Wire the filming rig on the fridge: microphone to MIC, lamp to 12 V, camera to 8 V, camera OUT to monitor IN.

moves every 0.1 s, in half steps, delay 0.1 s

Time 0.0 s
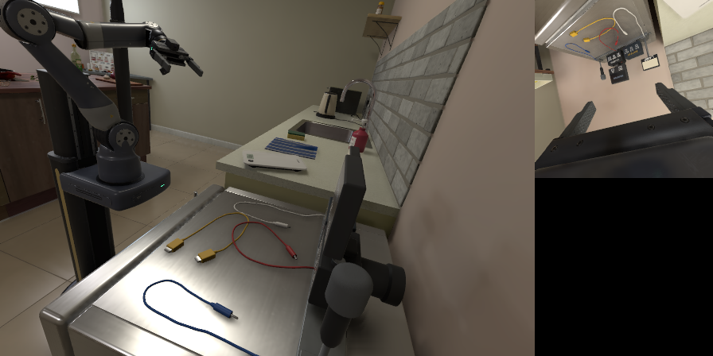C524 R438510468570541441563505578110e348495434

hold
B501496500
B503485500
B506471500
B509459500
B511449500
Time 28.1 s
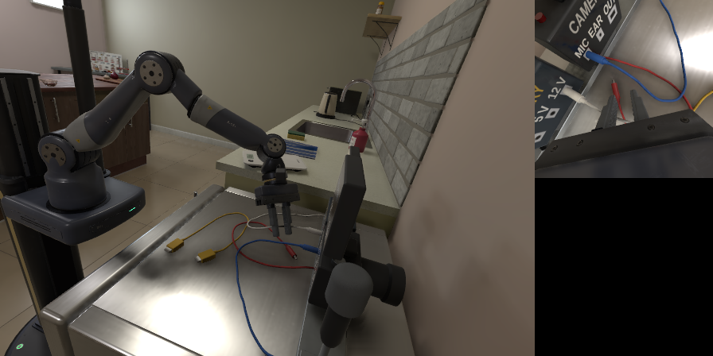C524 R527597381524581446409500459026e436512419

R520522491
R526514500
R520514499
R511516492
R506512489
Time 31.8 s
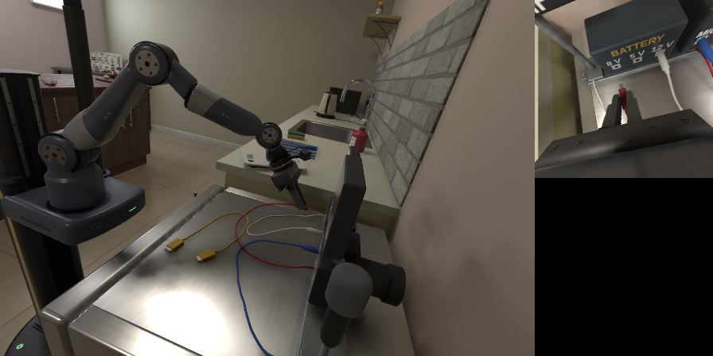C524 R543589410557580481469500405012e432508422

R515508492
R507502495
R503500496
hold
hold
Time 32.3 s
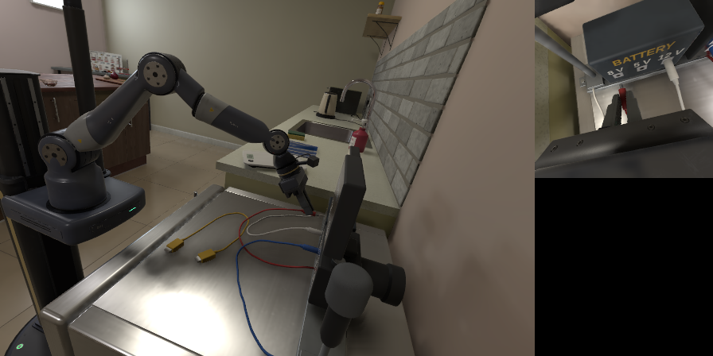C524 R549591408558580481469500405012e436512421

hold
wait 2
R505498497500498502500
R513496496
R515498492
R515496492
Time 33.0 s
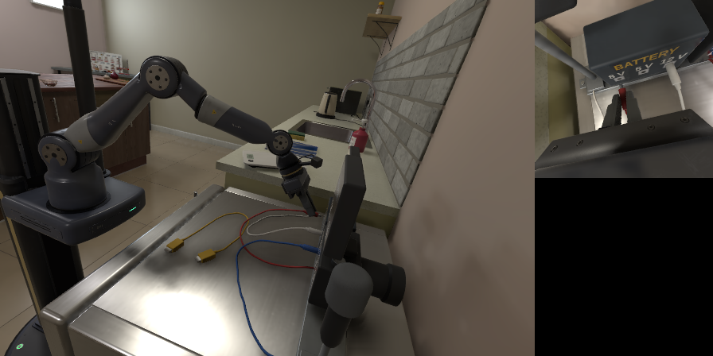C524 R551591408557580482470499405012e438514421

R515498494
R513496496500500500500
R507496497
hold
hold
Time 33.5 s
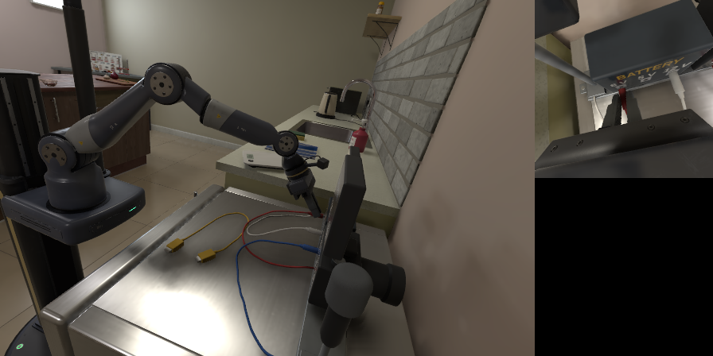C524 R554591407556581482470499405012e440517421

R509496495
R515496494
R517496492500500498500
R517498492
R517498492
hold
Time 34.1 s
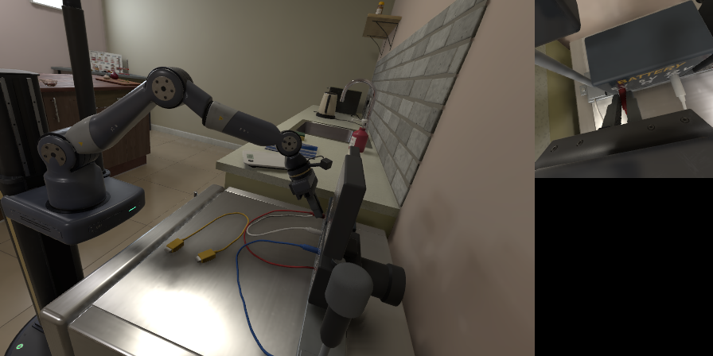C524 R555591406555582482470499405012e442520420

hold
R507498497
R496498499
R494498501
hold
hold
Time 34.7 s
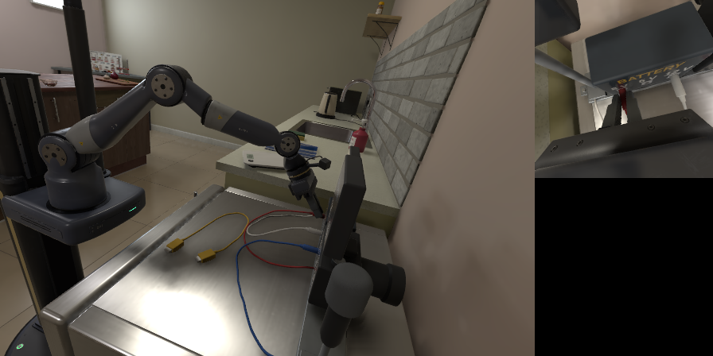C524 R555591406557580482470500405012e441518420

hold
hold
R498498498
R500498498500500500524
hold
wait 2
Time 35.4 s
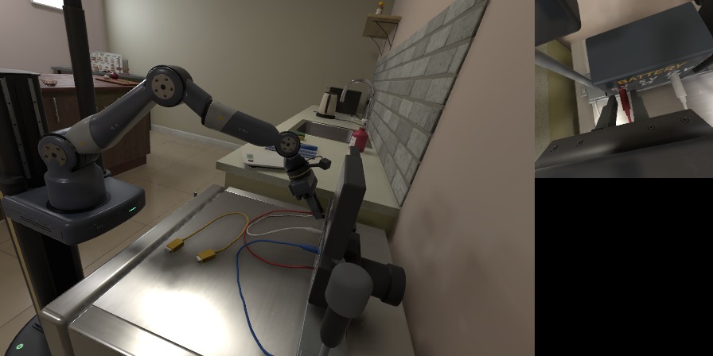C524 R555591406557580482470499405026e441519420

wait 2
R496496499
R492490501
R484480502
R473468504500504500500
R463462503500510500500
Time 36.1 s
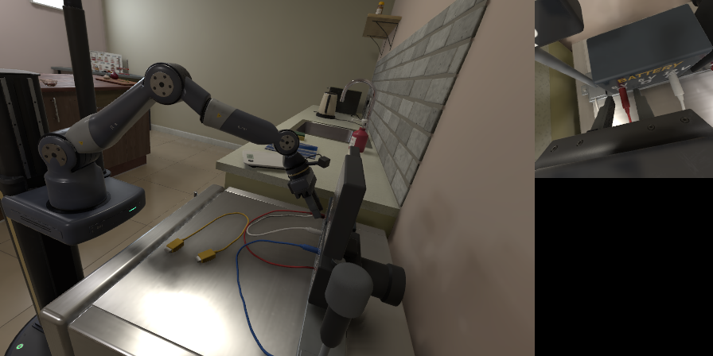C524 R554589406557580482470499405036e440516420

R458468496500516500500
R457476488500524500500
R459486480502532502500
R459494474502536502500
R460498472500538500500
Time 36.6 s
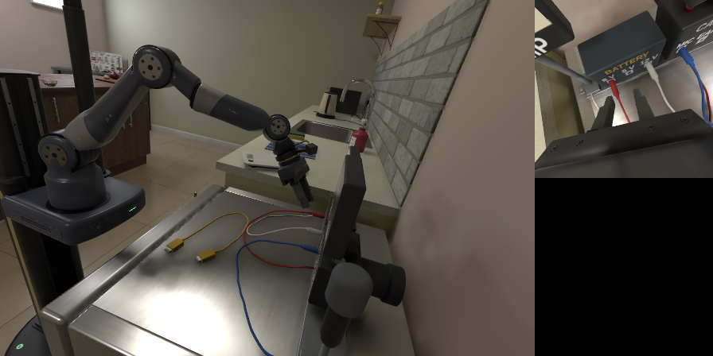C524 R544582405552581472453500412036e433509422

R459500474500538500500
R459500474500538500500
R461500474500538502500
R461500476500538502500
R459500476502538500500
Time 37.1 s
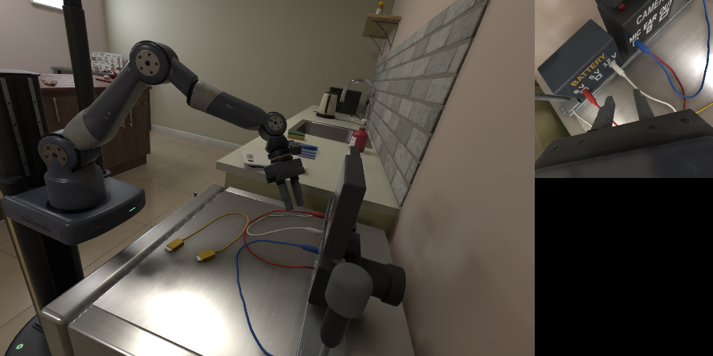C524 R533583397538581456424500435036e431507423

R457500473502540500500
R457498473500540500500
R459500476500538500500
R459500476500538500500
R459500476500538500500
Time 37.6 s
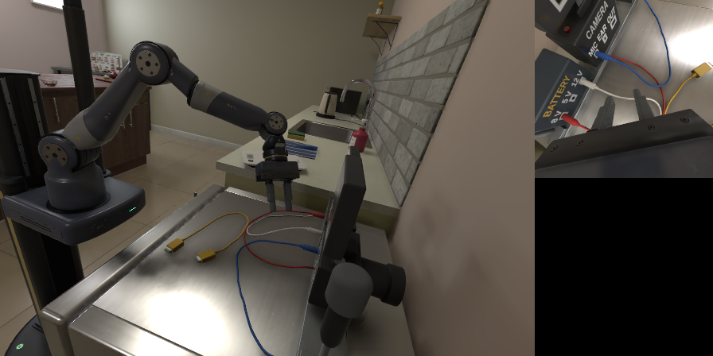C524 R524583391521582446407500463036e431507423

R459500478502538500500
R459500478502538500500
R459500478500538500500
R459500478500538500500
R459500480500538500500
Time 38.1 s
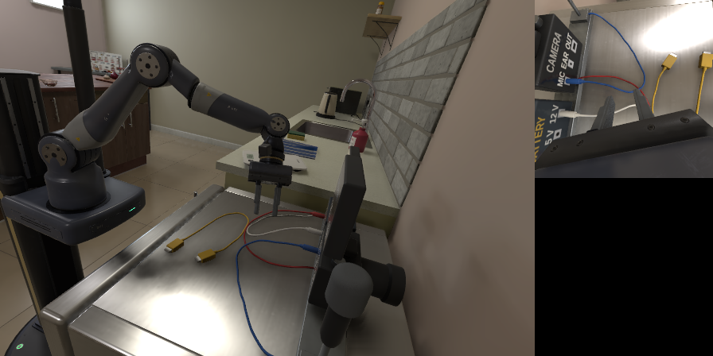C524 R512584384499582443400500503036e432508421

R459500480500538500500
R459500478502538500500
R459500480502538500500
R459500480500538500500
R458502482500538500500
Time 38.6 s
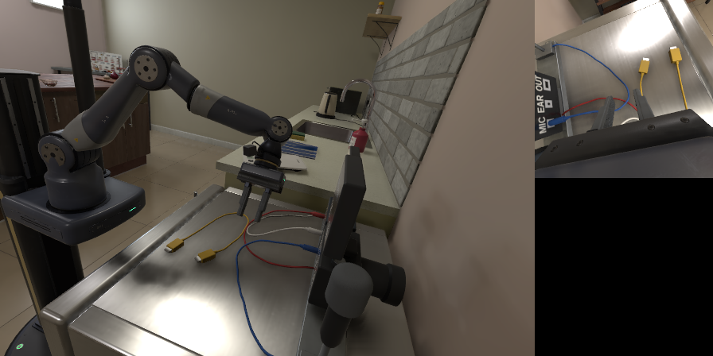C524 R501584379478583448408500538036e434510417

R458504482500538500500
R459504480500536498500
R460508482500534498500
R466512485500530500500
R473516488502524500500
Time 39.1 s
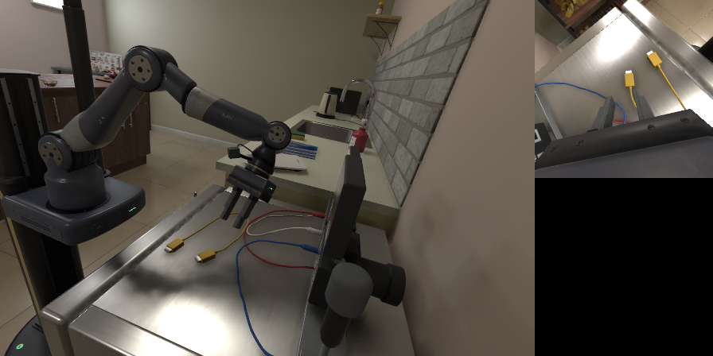C524 R491586374463583459426501568036e433510412

R479522489500514500500
R485528492500506500500
R491526495
R494520497
R496512499
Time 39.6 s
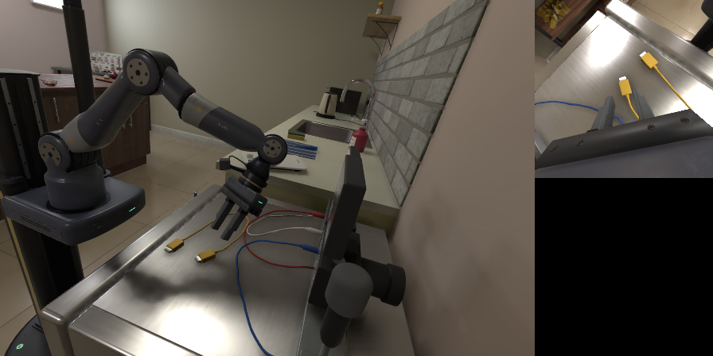C524 R486592371458583464435500576036e434512409

R496504499
hold
hold
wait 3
R494506497
R491514495
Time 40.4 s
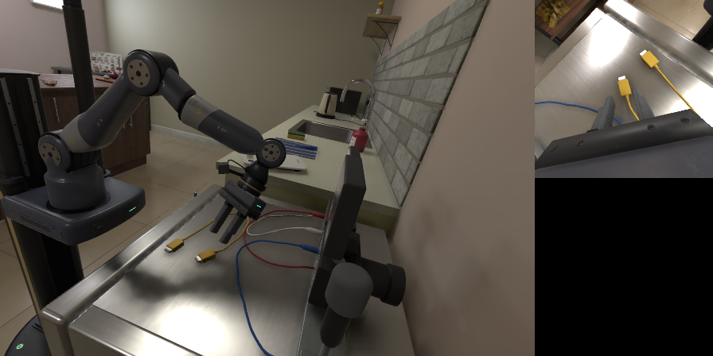C524 R486594371458583464435500576036e434512409

R483524489
R480532487
R480534485
R482530487
R485522490
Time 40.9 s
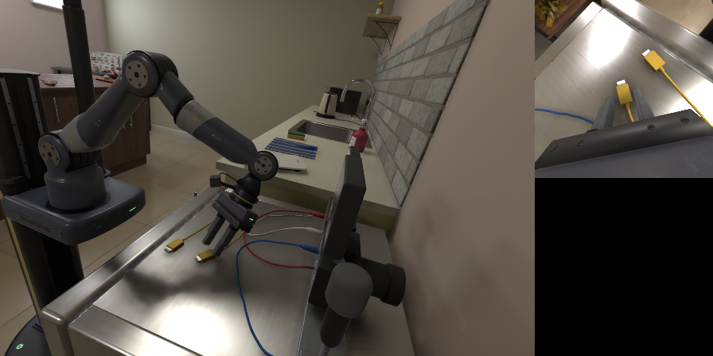C524 R482602368458583464435500576036e435513407

R491514493500498498500
R494506497
hold
hold
R498498500500500500464
hold
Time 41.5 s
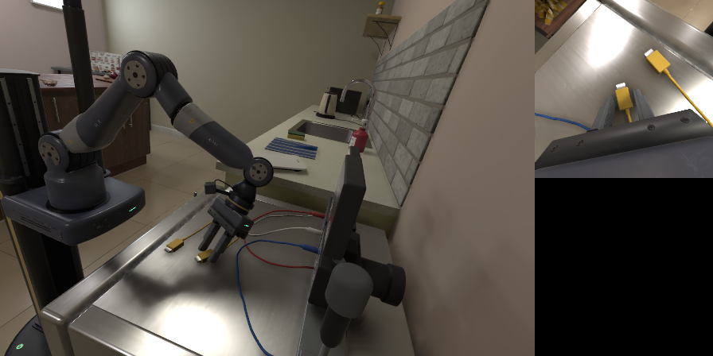C524 R480605367459584464435500576036e434513406

hold
hold
hold
hold
R498488500
R498474502
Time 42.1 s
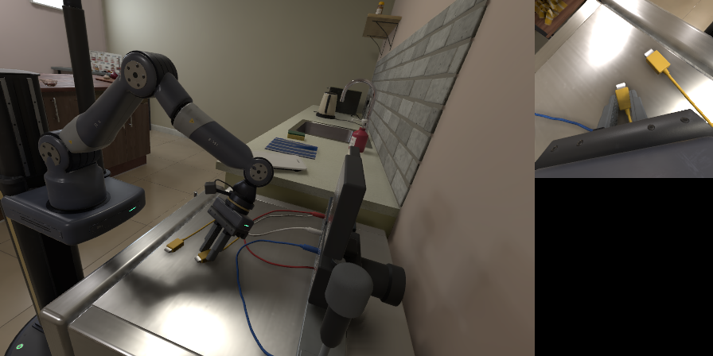C524 R480605367458583464435500576022e434513406

R502456500500498500500
R504444499500494500500
R509444495500486500500
R513454494500478500500
R518468488500470500500
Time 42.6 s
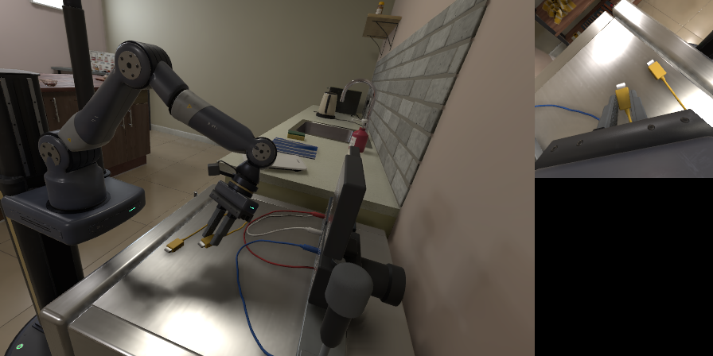C524 R482593366461584461429500570022e431509408

R520480485500464500500
R520490485500462500500
R520494487500462500500
R520498485500462500500
R522498485500462500500
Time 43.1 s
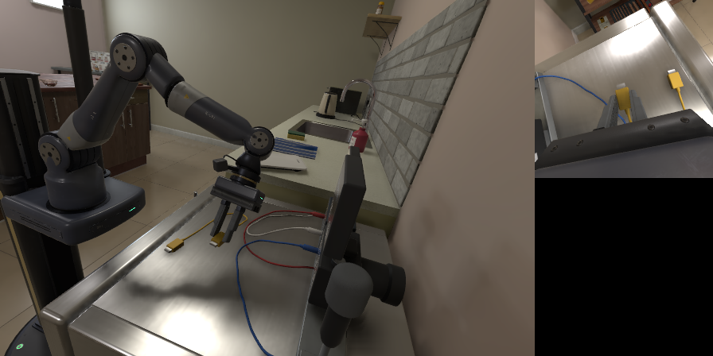C524 R489589363476583450409500542022e428505409

R520498487500462500500
R520496487500462498500
R520498487500460498500
R522498487500462500500
R522498487500462500500
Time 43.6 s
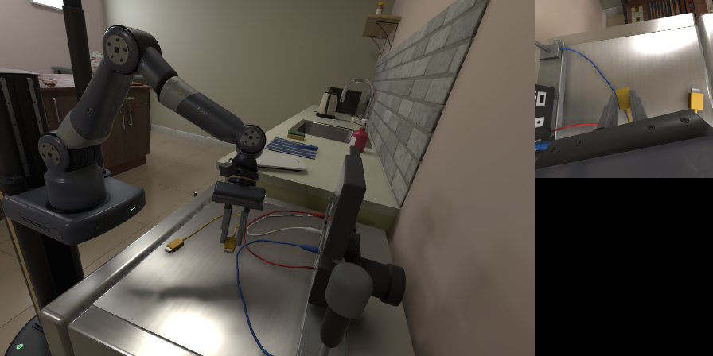C524 R494589359495583445401500510022e424502410

R522496487500462500500
R520496489500462500500
R522498489500462498500
R522498489500460498500
R522498491500462500500
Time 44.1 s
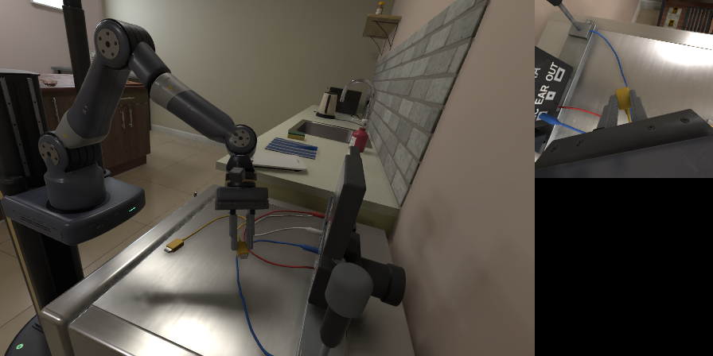C524 R502588355516583447405500470022e421500408

R522496491500462500500
R520498489500462500500
R520498491500462500500
R522498491500462500500
R522496491500462498500
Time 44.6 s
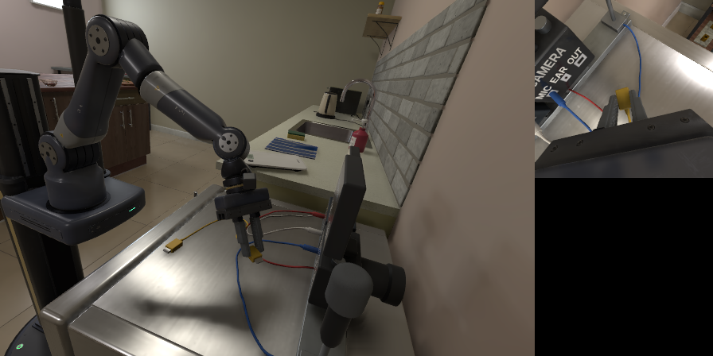C524 R507588353532583455419499441022e418499405

R520496491500462498500
R519498493500460500500
R519498493500462500500
R522498491500462500500
R524500489500464500500
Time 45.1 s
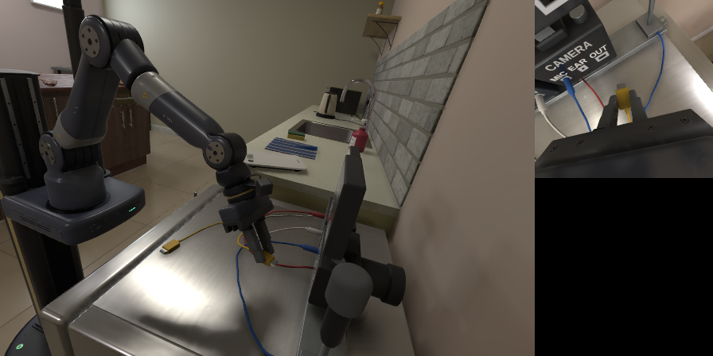C524 R515587351548583471449500414022e418500400

R528504490500470500500
R530506488500476500500
R536510489500486500500
R540512488500494500500
R532510491
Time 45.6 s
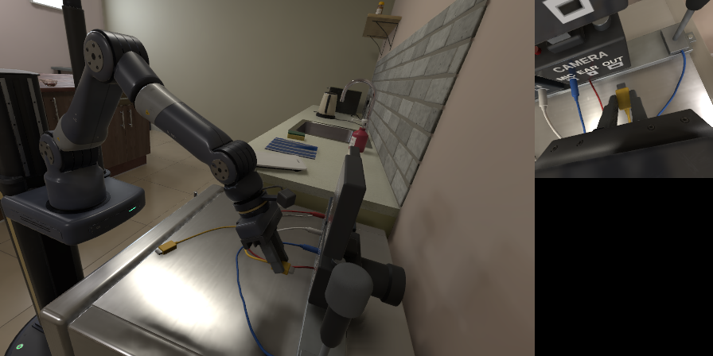C524 R524590347553583483469500405022e423506394

R521504493
R511500496
R504500499
hold
R498498500
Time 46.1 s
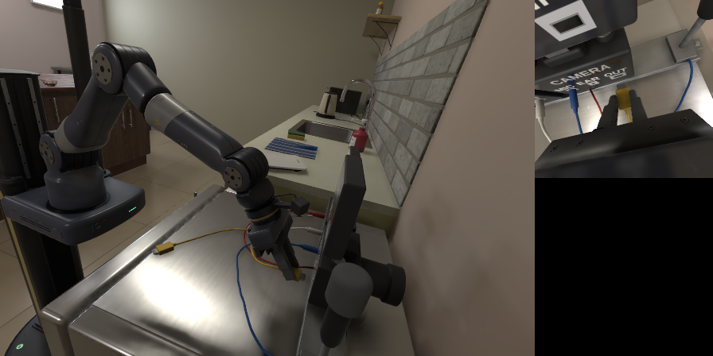C524 R529591346553583483469500405022e427511392

hold
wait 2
R504498499
R513498496498498500500
R517500494
R515498494
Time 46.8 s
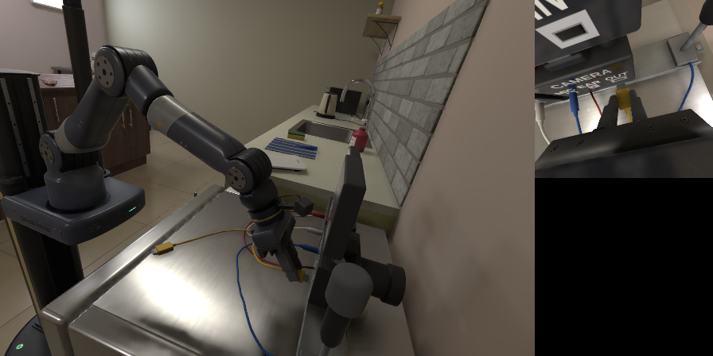C524 R531591345553583483470499405022e428513392

R513496496500500498500
R510498498
R509498497
hold
hold
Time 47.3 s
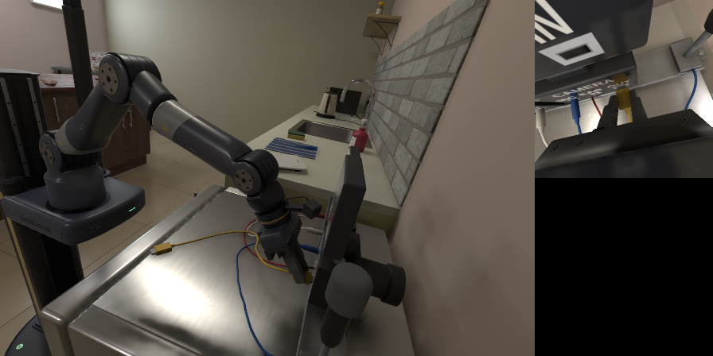C524 R533591344553583483470499405022e431515391

R509498497
R515498494
R517498492
R517498492
hold
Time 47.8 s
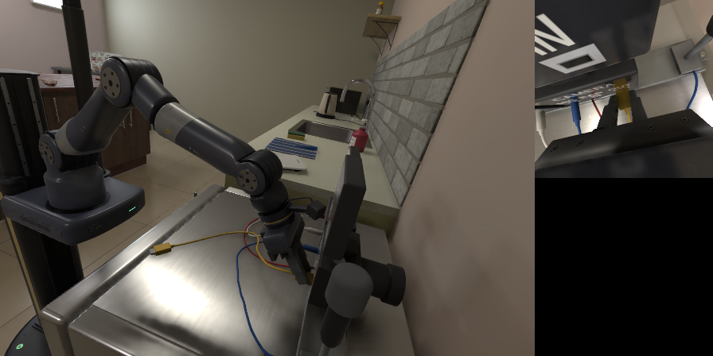C524 R534591344552584483470500405022e432517391

hold
R517500492
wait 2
R507500497
R498500500
R496500501
hold
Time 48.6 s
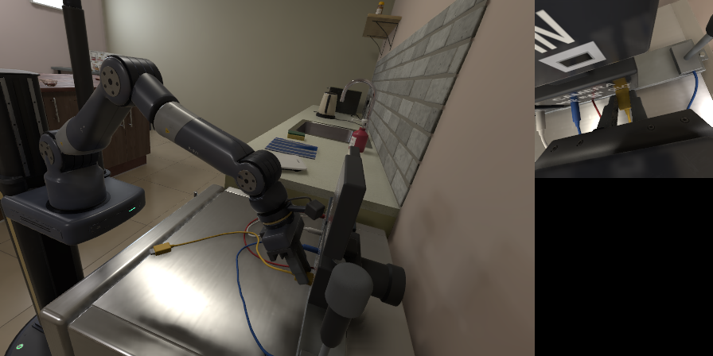C524 R534591344553583483470499405022e432516391

hold
R498498500
R500498498500500500513
hold
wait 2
R498496502
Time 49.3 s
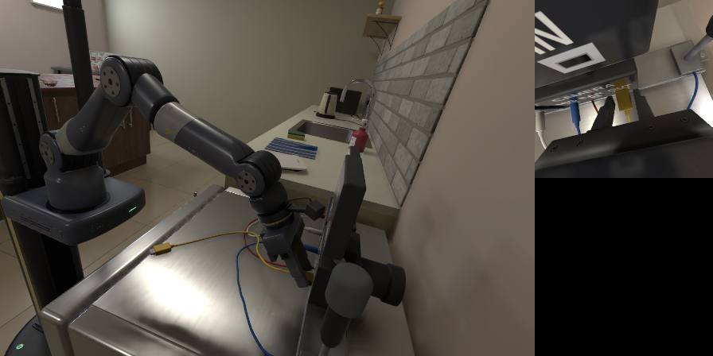C524 R535591344553583483470499405035e432517391

R493490503
R485482504
R473468508500504500500
R464460511500510500500
R459466514500516500500
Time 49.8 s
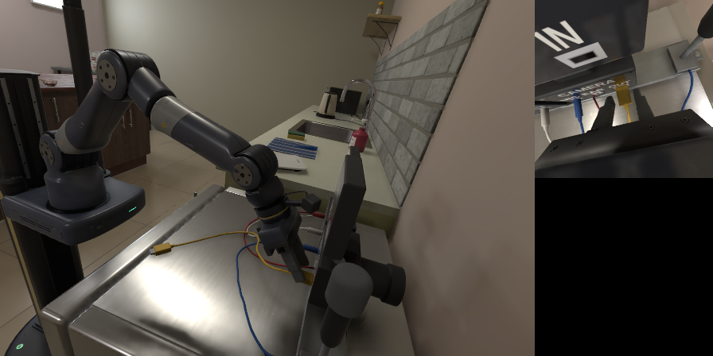C524 R532587345553583482469499405035e429513392

R457476514500524500500
R460486512500530500500
R460494512500534502500
R460498512500536502500
R460500512500538500500
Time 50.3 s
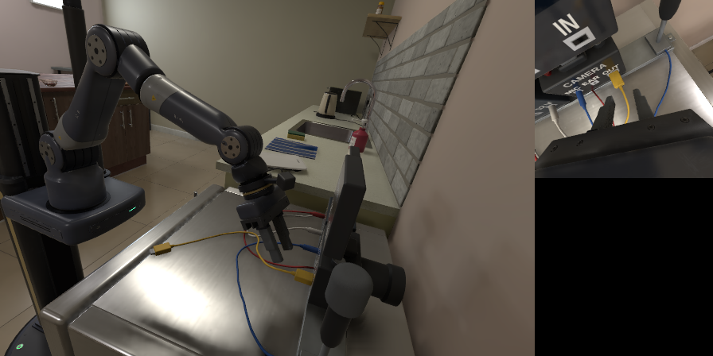C524 R521582348547583470447499415035e421503399

R459500514502538500500
R457500514502538500500
R458500512500538500500
R459500514500538500500
R459500514500538500500
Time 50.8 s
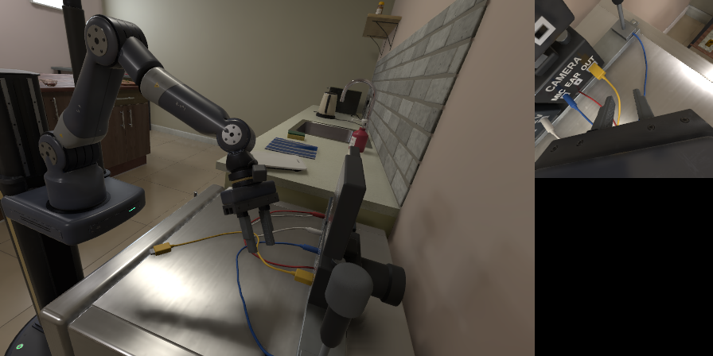C524 R511583352535583457423500436035e418499405

R457500514500538500500
R457500514502538500500
R457500514502536500500
R457500514500536500500
R457500516500538500500
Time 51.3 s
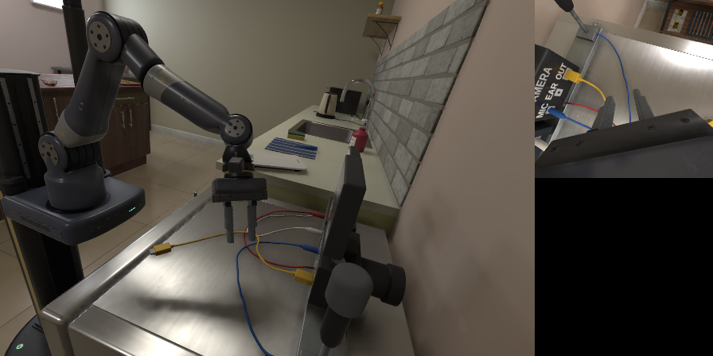C524 R499583356516584448404500471035e417497409

R459500516500538500500
R459500516502538500500
R457502516502538500500
R457502516500536500500
R457500518500538500500
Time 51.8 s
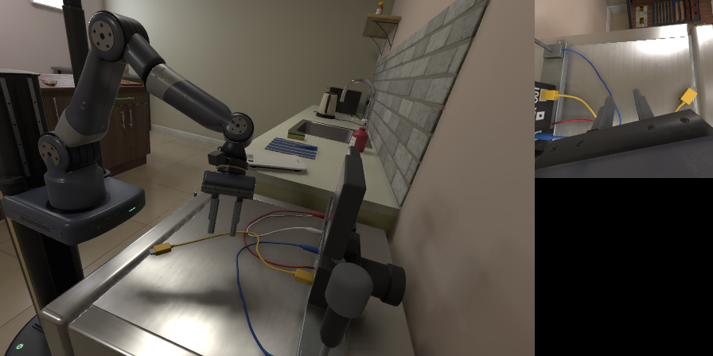C524 R489583360498584446400500503035e417497411

R459500518500538500500
R457500518500538500500
R457500518502536500500
R457500518502538500500
R459502518500538500500
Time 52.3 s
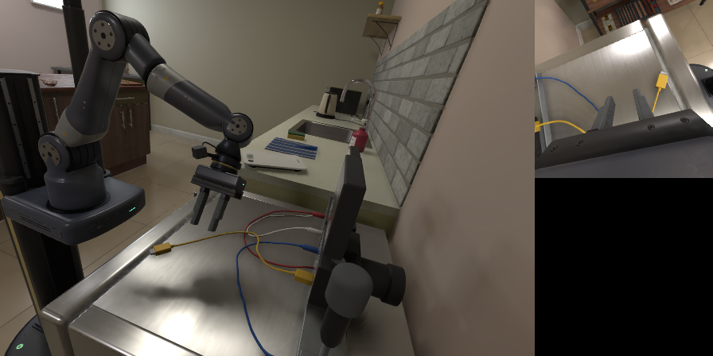C524 R477584365478584451409500541035e416496412

R459502518500536500500
R459502518500536500500
R459506518500538500500
R461510518500536500500
R466514513502528500500
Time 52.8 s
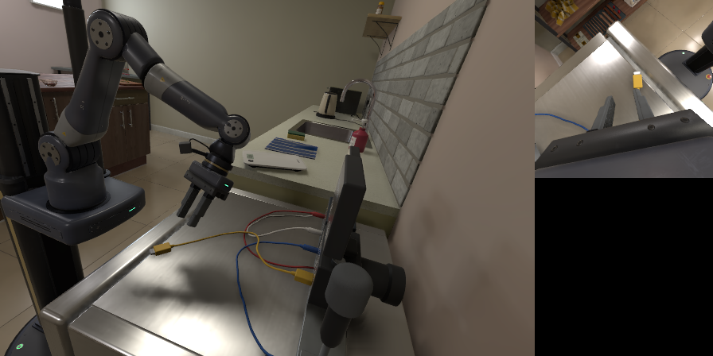C524 R466585371462585462429500570035e416496412

R472516510502520498500
R481522503500512500500
R488528500500506500500
R492528497
R494520497
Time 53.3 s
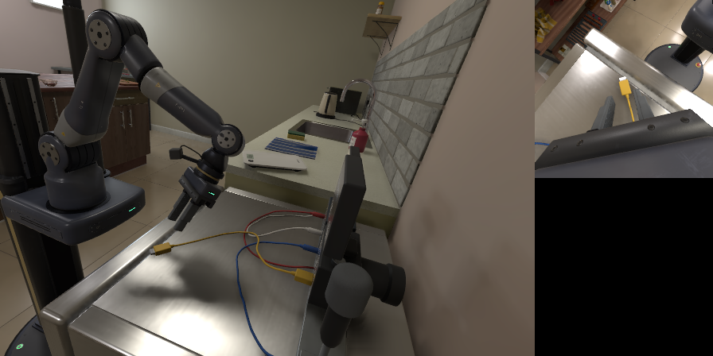C524 R460590373457585469442500581035e416497410

R496510497
R496504499
R498502500
hold
hold
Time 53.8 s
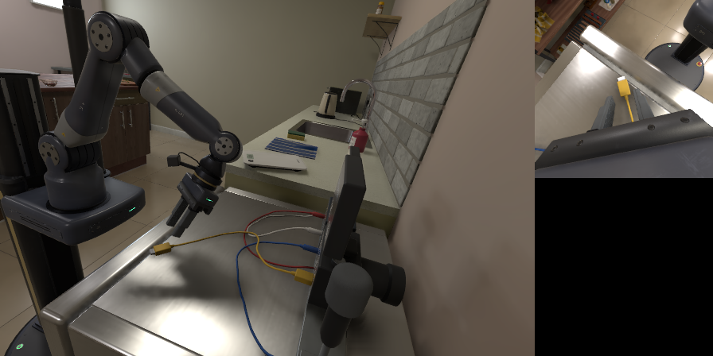C524 R459594372457585470442500582035e417497410

hold
hold
R494504497
R491512495
R483526489
R480534487
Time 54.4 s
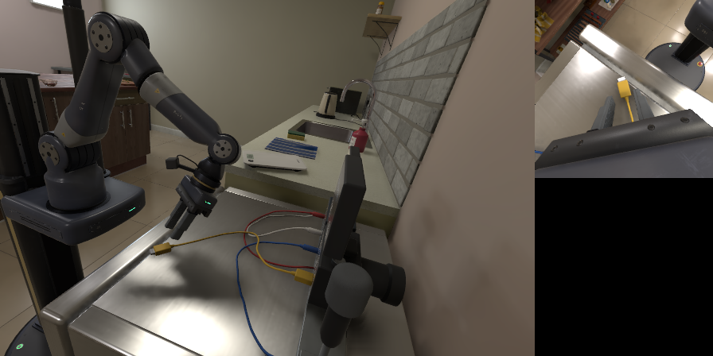C524 R458596371457585470442500582035e417497409

R480534487
R481530489
R487522492
R491514495
R494506497
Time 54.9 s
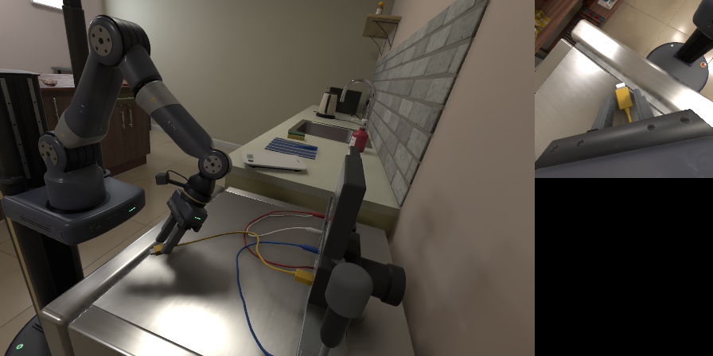C524 R454605369457585470442500582035e419499407

hold
hold
R498500500500500500465
hold
hold
hold
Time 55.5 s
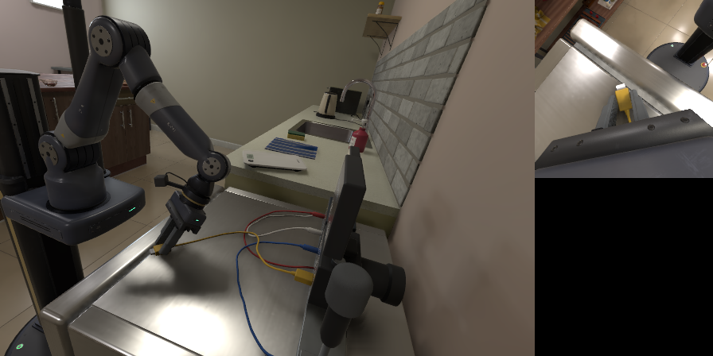C524 R453605368457585470442500582023e419499406

hold
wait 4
R500488500
R500474500
R502454500500498500500
R504440501500496500500
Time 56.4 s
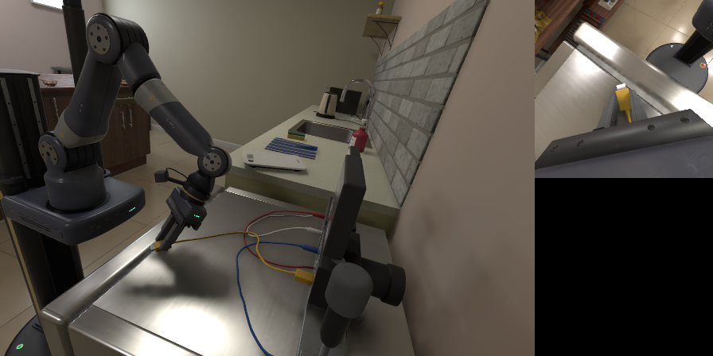C524 R454601368457585470442500582022e418498407

R510436498500488500500
R519440493500480500500
R528450490500474500500
R532460487500468502500
R535472485498464502500
